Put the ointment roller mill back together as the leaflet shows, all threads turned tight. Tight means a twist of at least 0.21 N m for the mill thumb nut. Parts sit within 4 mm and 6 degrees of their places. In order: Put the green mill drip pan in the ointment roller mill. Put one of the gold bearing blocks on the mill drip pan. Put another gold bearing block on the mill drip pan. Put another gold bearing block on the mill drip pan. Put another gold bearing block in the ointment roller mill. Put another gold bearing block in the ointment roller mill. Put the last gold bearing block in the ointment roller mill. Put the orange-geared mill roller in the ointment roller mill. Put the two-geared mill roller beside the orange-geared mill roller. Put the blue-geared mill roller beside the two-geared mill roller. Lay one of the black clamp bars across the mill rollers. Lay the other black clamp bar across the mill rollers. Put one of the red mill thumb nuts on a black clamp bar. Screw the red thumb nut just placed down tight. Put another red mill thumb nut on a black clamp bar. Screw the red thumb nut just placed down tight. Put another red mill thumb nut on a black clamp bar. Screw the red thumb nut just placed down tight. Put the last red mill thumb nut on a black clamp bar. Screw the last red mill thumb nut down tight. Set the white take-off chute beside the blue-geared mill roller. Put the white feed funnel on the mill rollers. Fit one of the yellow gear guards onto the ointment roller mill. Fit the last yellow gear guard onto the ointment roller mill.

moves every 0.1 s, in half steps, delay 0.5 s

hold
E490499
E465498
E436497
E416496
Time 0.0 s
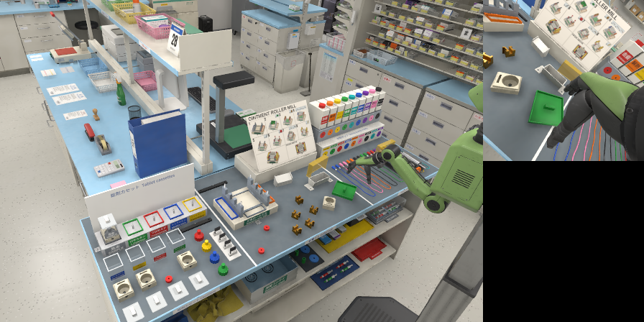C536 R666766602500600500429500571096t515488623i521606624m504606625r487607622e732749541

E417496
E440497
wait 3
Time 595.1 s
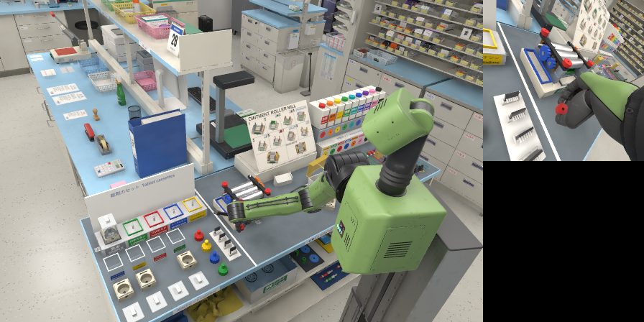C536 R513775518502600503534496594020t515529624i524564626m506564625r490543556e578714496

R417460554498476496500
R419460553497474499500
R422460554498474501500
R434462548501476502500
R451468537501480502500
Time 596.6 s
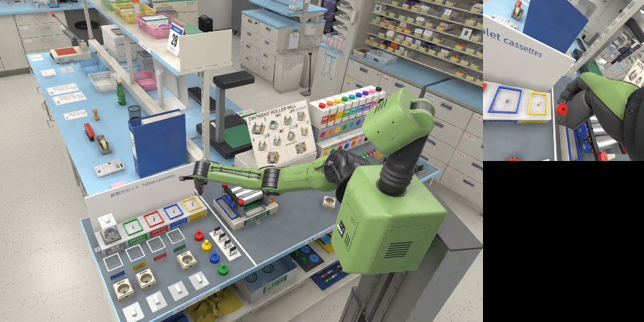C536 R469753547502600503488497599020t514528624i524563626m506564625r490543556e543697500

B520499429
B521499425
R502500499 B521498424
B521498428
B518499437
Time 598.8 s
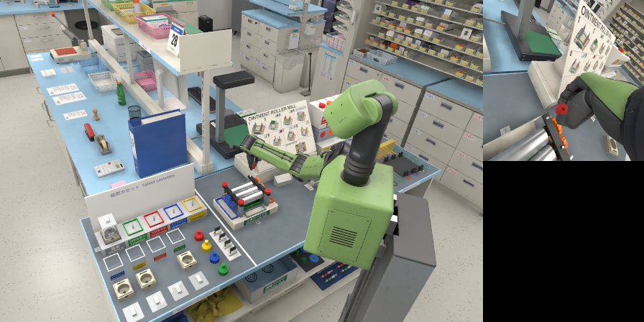C536 R529753597503600502536498593020t514528624i524563626m506564625r490543556e572697521

R488514499498500503500
R487524498496500505500
R492530497
R497528498499498504500
R501520498
R503510500
hold
Rt502510498
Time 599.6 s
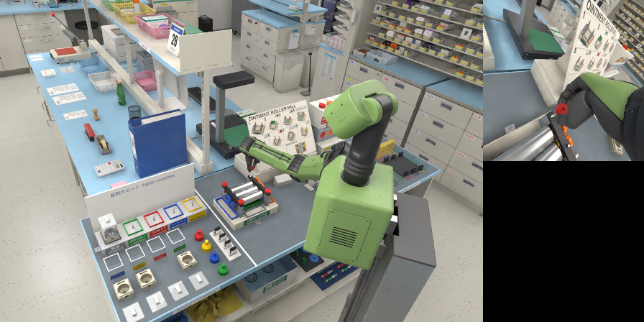C536 R526757597500600499536501593020t514528624i524563626m506564625r490543556e569698521

hold
hold
R500504500
R500510500e500510500
R498516499e500518500
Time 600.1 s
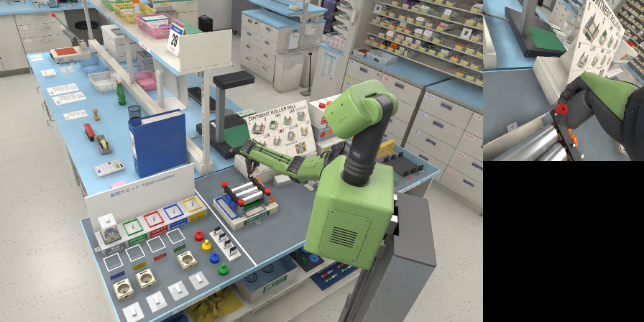C536 R527760597499600499535501594020t514528624i524563626m506564625r490543556e569698520

R500512500
hold
hold
hold
R501504498
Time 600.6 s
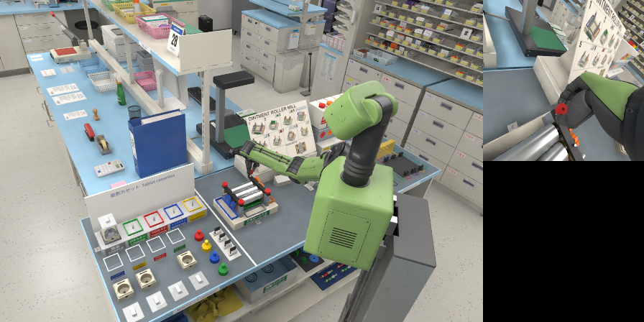C536 R527762597499600499535501594020t515528624i524563626m506564625r490543556e569699520

R501512498e500510500
R501520498e500518500
R500520500e498518499
hold
R498502499
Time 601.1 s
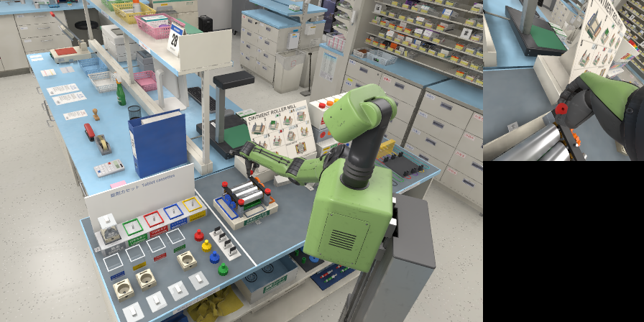C536 R526762597499600500535501594020t515528624i524563625m506563625r490543556e569700520

hold
hold
R499500502
hold
hold
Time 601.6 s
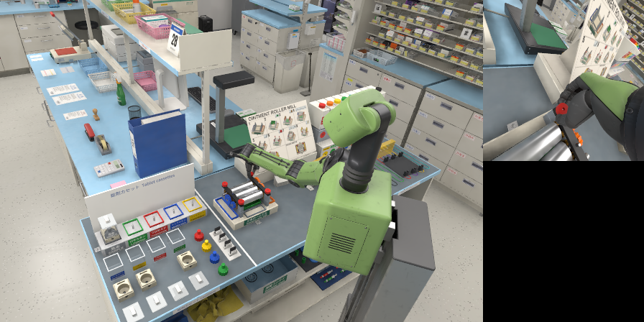C536 R527765597499600500535501594020t514528624i524563625m506563625r490543556e569703520

hold
Rt501510498m501496499
Rt500504499i499497499m500498499
Rt500499500i500501500m500501500
Rt500498500i500502500m500502500
Rt500497500i500503500m500503500
Rt501496500i500504500m500504500
Rt501494500i500507500m500507500r500499503
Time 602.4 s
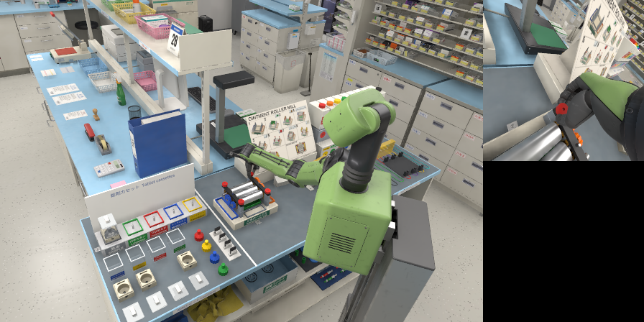C536 R527765597499600499535501594020t514528624i524563625m506564625r490543556e569703520

R501500498t501497500r500498506
Rr500497507
Rm500501500r500499506
Rr500500504
R494498515500498503500r500500503
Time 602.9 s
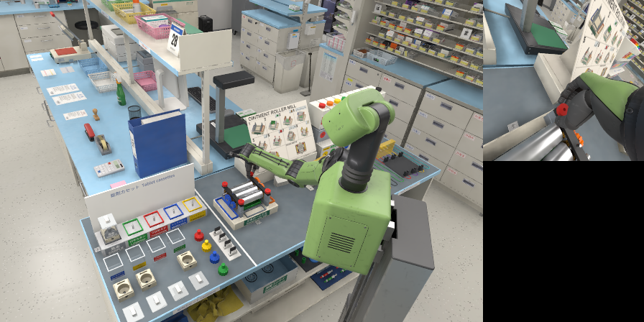C536 R526765597499600499535501594029t514524624i524567625m506568625r490543556e569703520

R487496538501494506500r500500502
R491496546500494507500
R505498541501496506500
R521498528502500501500
R535498516501504496500t499503500
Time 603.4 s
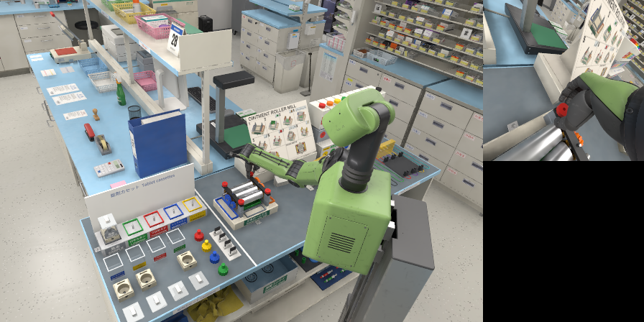C536 R527765597499600500535501594036t515522624i524572625m506573625r490540565e569703520

R540498497502506491500
R538500479501506488500t494502500
R522502464500504490500t492498500
R502504457t491493501
R479504465500500500500t494489501
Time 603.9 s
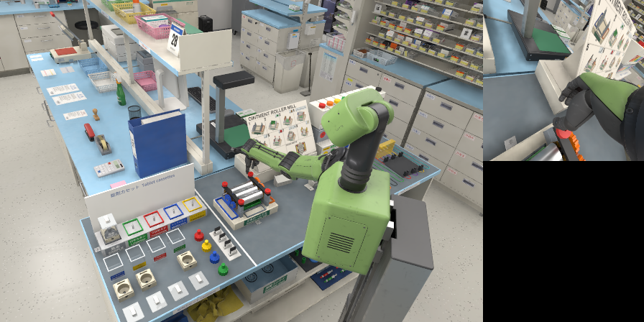C536 R528764607496600500533501594036t520521624i524572625m506573625r490540566e563696524

R464504478499496504500t498487502
R458504499498494509500t502488502
R460502518500494510500t507492502
R477500531500494507500t510498501
R498500536501496506500t510504500
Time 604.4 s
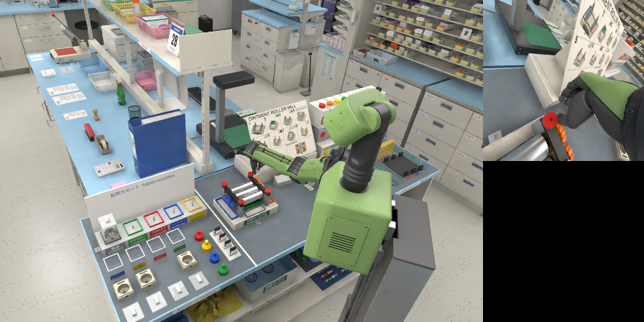C536 R533764602502600501536499593028t511530623i524572625m506573625r490540566e570701522

R521500528502500501500t506507500
R535500513501504496500t503508499
R540498497502506491500t499508499
R538500479501508488500t494507499
R523504465500506490500
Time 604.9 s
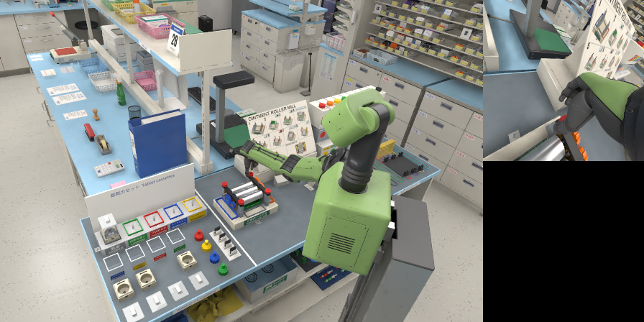C536 R525765604496600499531502595045t513513625i524572625m506573625r490540566e564699522

R504506458t490495501
R480506463500498500500t490490502
R462506474499494504500t492485503
R453506493497494508500t497483503
R455504511498492509500t504482503
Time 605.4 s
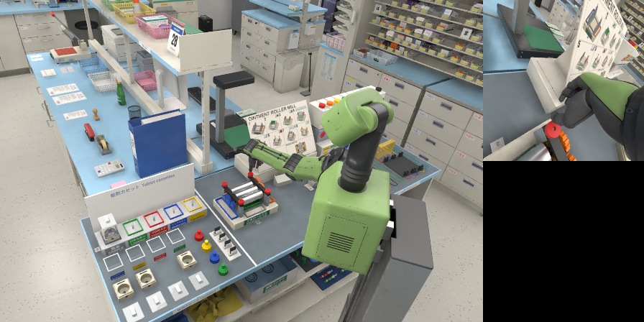C536 R532764605501600501536499593027t524530623i524572625m506573625r490540566e567698524

R467502525500494510500t511488502
R491500536501496506500t516499502
R519500531502500501500t512506501
R537500517501504496500t508507500
R542498497502508491500t503509499
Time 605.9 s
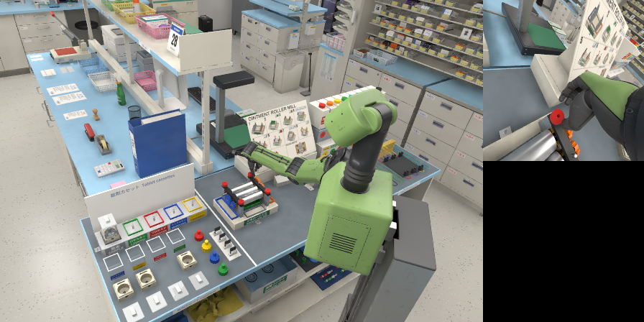C536 R527765601498600499533501594043t500514623i524572625m506573625r490540566e566700522

R539500477501508488500t497509499
R523502465500506490500t493505499
R507506458t489498501
R486508462498498499500t488490502
R467508471498494503500t486484504
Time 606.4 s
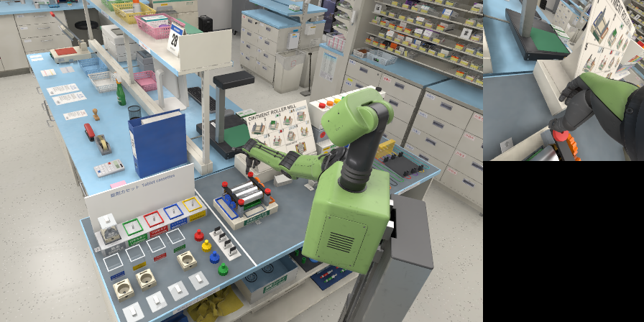C536 R529764607497600500534501594040t528517625i524572625m506573625r490540566e564697524

R455508487498492506500t484477504
R456508502498490509500t486470505
R469506512498492509500t491464505
R488508516t495463505
R511508513500498500500t500463503
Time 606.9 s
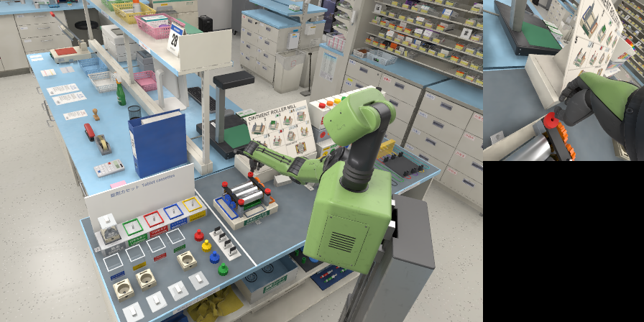C536 R532764602500600501537499593017t523541619i524572625m506573625r490540566e570701522

R530508503499504494500t502466502
R536508485500506490500t501472500
R535508466501508488500t496476499
R525508453500506490500t490478498
R508510446499502492500t487476499
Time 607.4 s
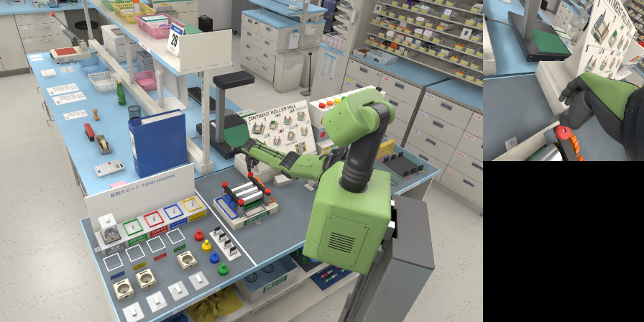C536 R526764608495600500532501595033t510524624i524572625m506573625r490540566e562695524

R490510450498496496500t479474499
R472512457496492502500t476469499
R464512471495490504500t473465499
R463512485496490505500t472463499
R482512501498490503500t474472497
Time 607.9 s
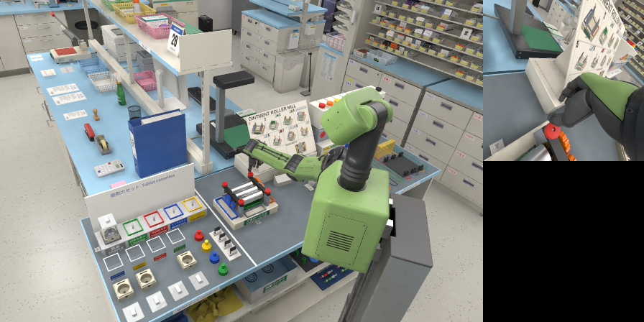C536 R532763605500600502538498593031t531527623i524572625m506573625r490540566e569700523

R497500525502492504500t494504499
R520502530502498501500t509520502
R535506523501504496500t513523503
R538502503500506493500t511526502
R541502485501508488500t504532500
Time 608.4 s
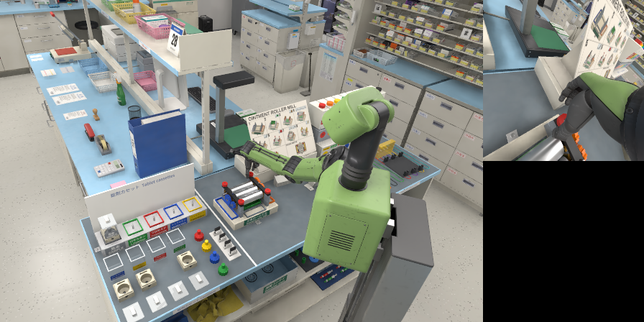C536 R525765603496600500533502595060t503497622i524572625m506573625r490540566e564699522

R531504475502506491500t498535498
R520506473t495535496
R502506481t493534495
R486506492498496503500t492532494
R482504501t494530493
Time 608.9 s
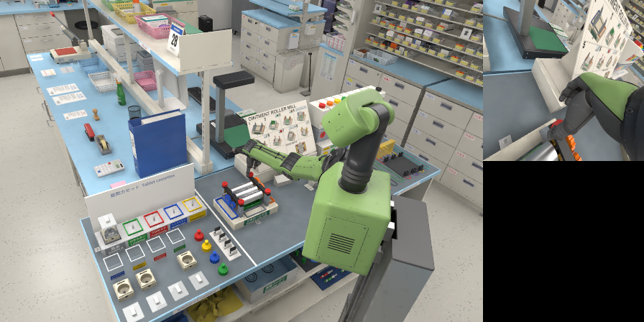C536 R529764605498600500534501594058t521500625i524572625m506573625r490540566e564697524

R491504506t496527493
R498502506t500524494
R504500508502500501500
Rt504521495
Rt505520495
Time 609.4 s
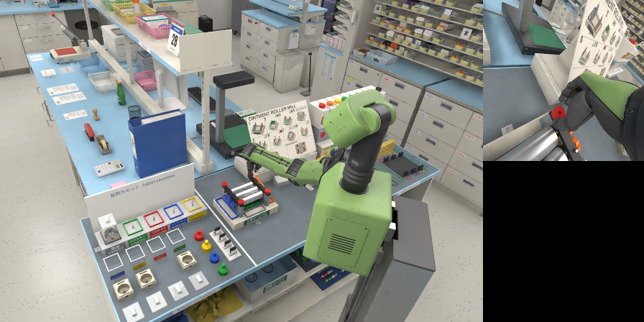C536 R528765599499600500535501594036t513521624i524572625m506573625r490540566e568702521

R500502503500496497500t506520495
R496502492499488494500t506519496
R497502490500480490500t507518496
R498500496498472486500t506513497
R496500502497466483500t505509498
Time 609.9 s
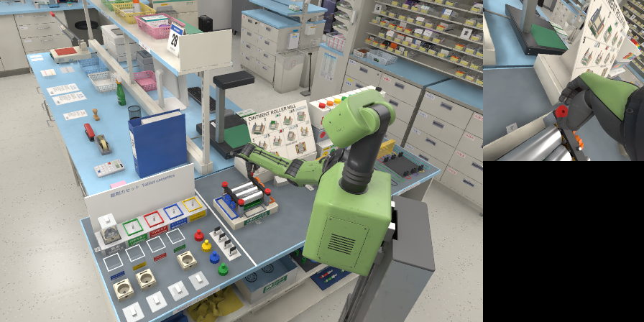C536 R527765598499600500534501594033t510524623i524572625m506573625r490540566e568702521

R495502504499464482500t504507498
R496502502499464482500t503505499
R496500502500466483500t502503499
R497502500500466483500t501502499
R497502500503464482500t500500499
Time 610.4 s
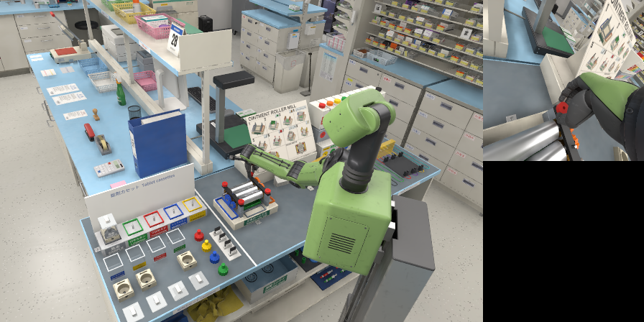C536 R527765596509600499515499599026t516531623i524572625m506573625r490540566e570704520

R497502498503464482500t499499500
R498502496505468484500t498498500
R500502497503478490500t497497501
R498500499501490496500t497497501
Rt497497501
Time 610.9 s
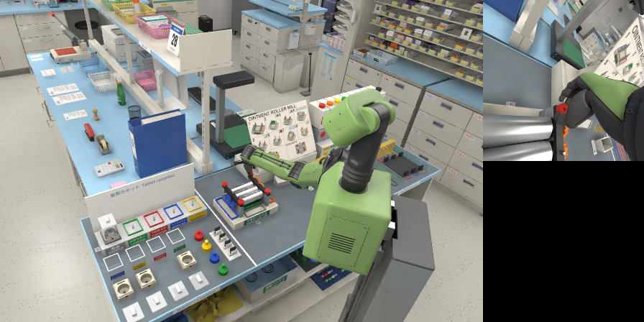C536 R526765597525597505483499599028t518529623i524572625m506573625r490540566e572705519

Rt498501501i500498500m500498500
Rt499509500i500490500m500490500
R501500498t500511500i500488500m500488500
Rt500501500i500491500m500491500
Rt501509497i499500499m500500498r500500499
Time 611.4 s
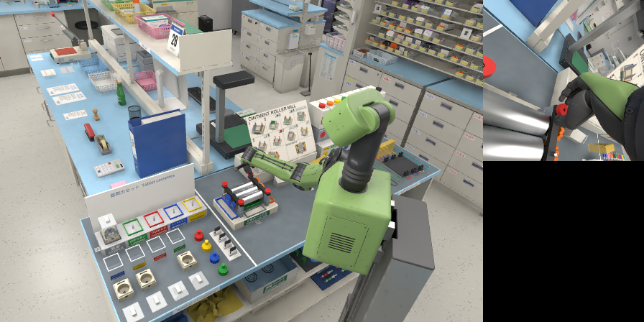C536 R526765597531594511467500594033t516525624i524572625m506573625r490540566e573706519

Rt502521493i498495497m500495496r500500497
Rt504532487i498490495m500490494
Rr500500497
Rt504530488i498486495m499486494r500500497
R498498503500504503500
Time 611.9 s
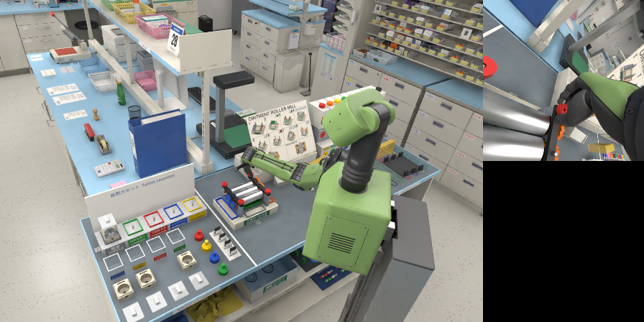C536 R526765596531594511467499594022t515527625i524564626m506565626r490540566e573706519

R498498503498510506500r500500497
R498498503497520510500m500487495r500501497
R499498504498526513500
R500498503499530514500r500501497
R500498503498530516500
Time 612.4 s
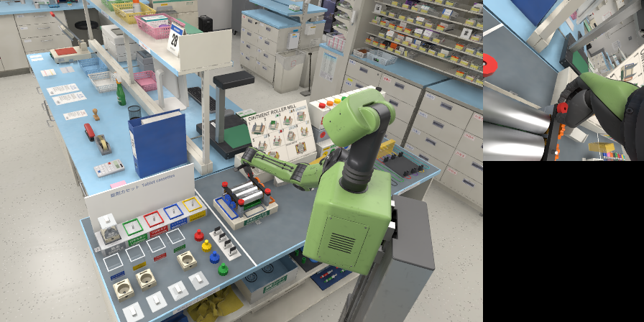C536 R526766596531595511468500595019t515530624i524564625m506565624r490540561e573706519

R500498503499530514500
R500498503499530514500t504530488r500501499
R500498503501530516500
R502498501501530516500
R502498501503530517500
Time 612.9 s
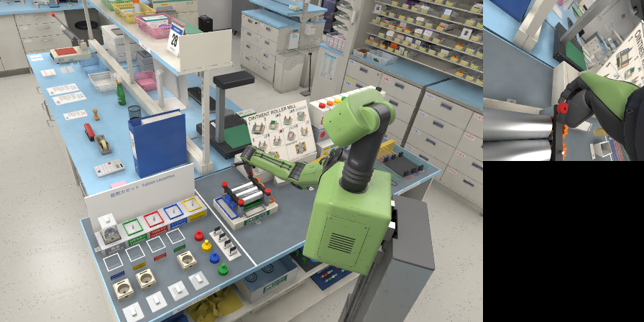C536 R526766596521598503490499599019t514530624i523564625m506565624r490542557e571705519

R502498501503530517500
R503498500504530515500
R503498500505530516500
R503500500507528518500
R503500500507528518500
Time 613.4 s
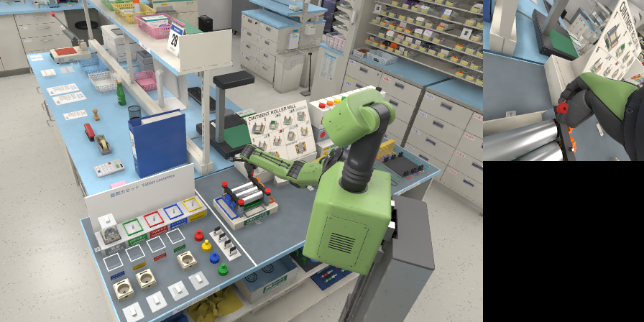C536 R526765597508600499517500598019t514530624i523564625m506565624r490542556e570704520

R501500498507528518500
R501500498509526519500
R501500498508522516500
R501500498507518515500
R501500498504512511500
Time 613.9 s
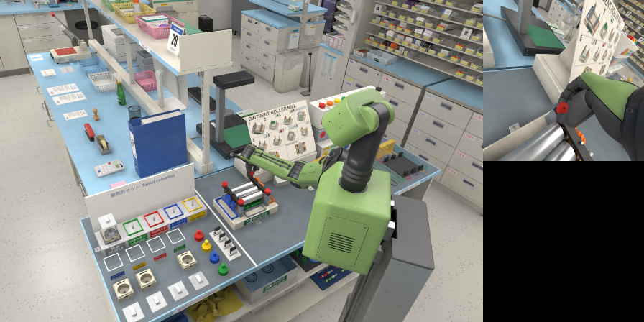C536 R527765597494600503540500591019t514530624i523564625m506564624r490542556e571704520

hold
hold
R498500499500500500500t505527489i498488496m499490496r500501500
Rt502513497i499494499m500495499
Rt500499500i500501500m501500500r500499500
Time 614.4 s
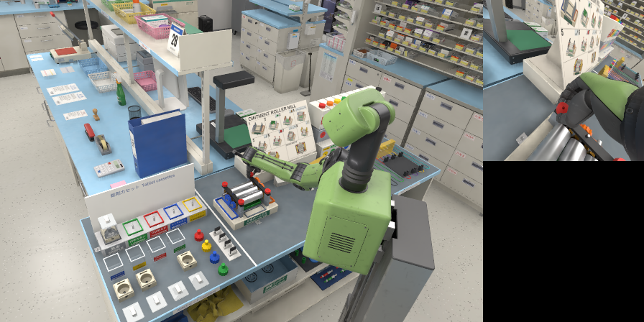C536 R527765597482598512558501581019t514530624i523564625m506564624r490542556e574706519

Rt500498500i500501500m501502500r500499500
Rt500497500i500503500m500503500
Rt500497500i500504500m500504500
Rt500493500i500507500m500507501r500499503
Rt501494500i500504500m500506501r500499505
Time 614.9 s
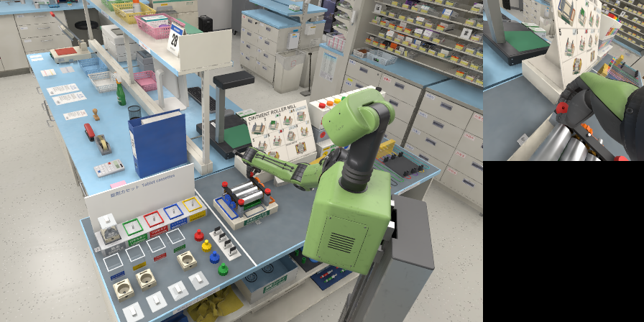C536 R527765597481597512559501581020t514530624i523565625m506565624r490543556e574706519

Rm500503501r500500506
Rr500499506
Rr500499505
hold
hold
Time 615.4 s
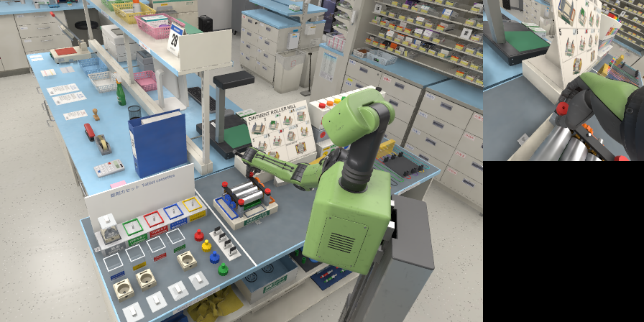C536 R527765596481597512559502581032t514524624i524571625m507571624r490542557e574706519

Rr500500501
hold
R502498501
hold
hold
hold
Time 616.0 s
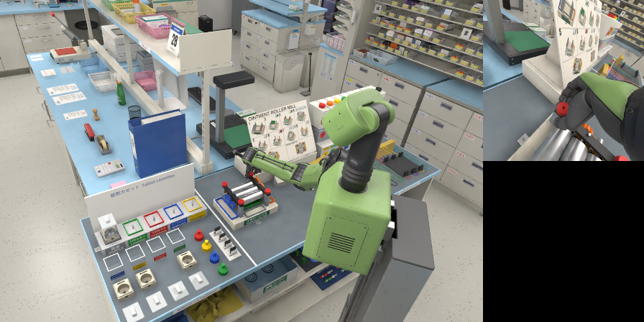C536 R527765596481597512559502581036t515521624i524572625m506573625r490540566e574706519

R500500500498494496500
R499500502496488489500
R496498502492480484500
R496500502491474481500
R496500502491470481500
R497500500491470481500
R496498499493470482500
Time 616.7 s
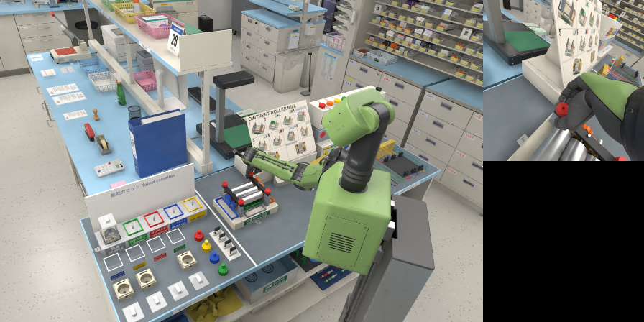C536 R527765597483598511557501582036t515521624i524572625m506573625r490540566e573706519

R497498500496470482500
R497500500496468482500
R497500500497468483500
R497500498497468483500
R497500498499468484500
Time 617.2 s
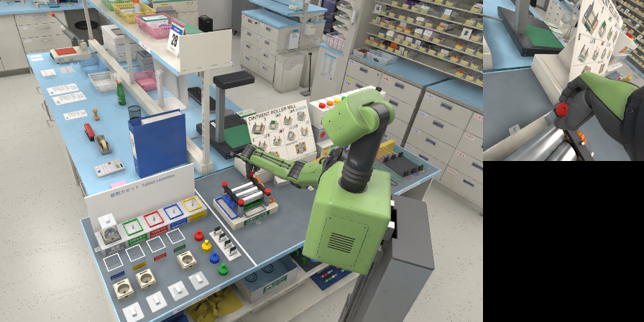C536 R527765597498600501535500594036t515521624i524572625m506573625r490540566e570704520

R497500498499468484500
R497502498501468486500
R497500498502468484500
R497500498502468484500
R498500499503470485500
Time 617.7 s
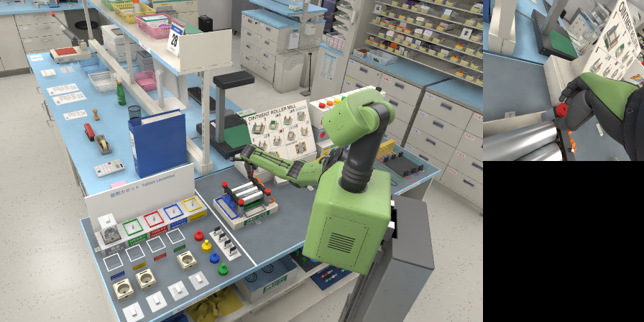C536 R527765597513599499509499600036t515521624i524572625m506573625r490540566e570704520

R497500498504472488500
R498500499503484492500
hold
R500500500500500500500
Rt500504500i500497500m500496500
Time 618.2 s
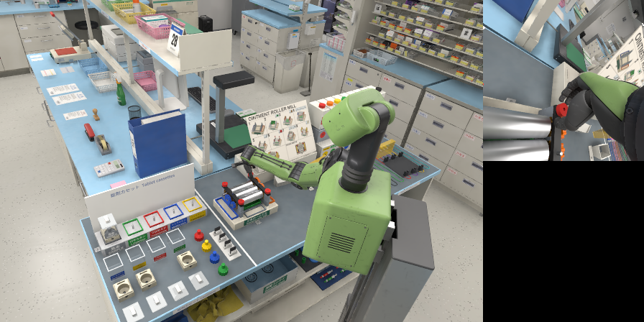C536 R526765597527596506479500598036t515521624i524572625m506573625r490540566e572705519

Rt500512500i500489500m500488500
Ri500489500m500488500
Rm500492500
Rt501507498i499499499m500498498r500500499
Rt502519493i498494497m499493495r500500497
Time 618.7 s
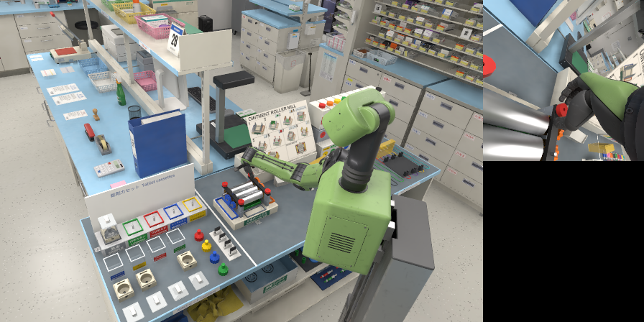C536 R526765597531594512467499594036t515521624i524572625m506573625r490540566e574706519

Rt504529488i498488495m499488493
Rr500500497
Rt504529488i498485495m500486494r500500497
hold
Rt503528489r500500497
R499498502500506503500r500501497
